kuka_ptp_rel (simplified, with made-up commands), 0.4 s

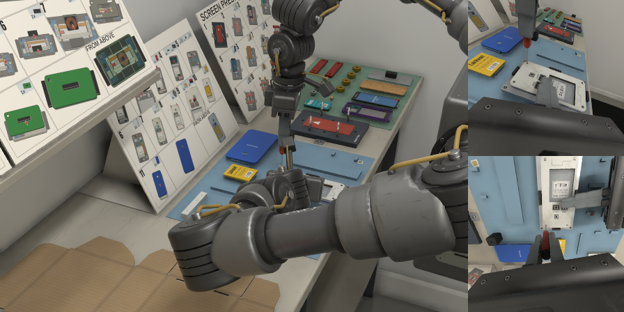R joints 108 34 -115 110 -72 8 150, 499 -256 101, 0 0 -100, -24 97 0, 14. L joints 63 7 -99 98 -9 -23 -112, 439 -209 34, 19 -88 -42, -98 -21 0, 0. Torso joints 704. Base. Camera 17 1048 823, 36 -79 -49, -90 -43 4

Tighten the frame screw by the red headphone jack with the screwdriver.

R: PTP_REL {A1 0.56, A2 -0.08, A3 -0.04, A4 0.29, A5 -0.13, A6 0.37, A7 -1.15}
R: GRIP(0.3)
L: PTP_REL {A1 -0.03, A2 0.08, A3 -0.02, A4 0.17, A5 0.08, A6 -0.11, A7 -0.08}
L: GRIP(0.1)
